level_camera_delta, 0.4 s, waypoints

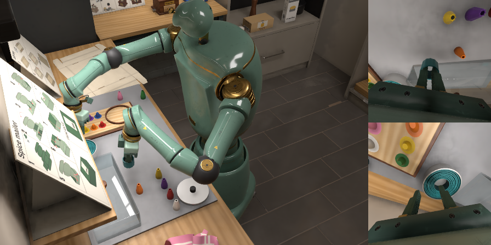R -438 995 1021, -8 97 -22, 94 0 -33, 46. L -210 986 888, -21 98 -2, 11 0 -99, 11. Base. Camera 1084, 0 67 74, 100 0 0

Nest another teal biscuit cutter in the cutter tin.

R433495578494523502499 L441466550500500500502 B500500500
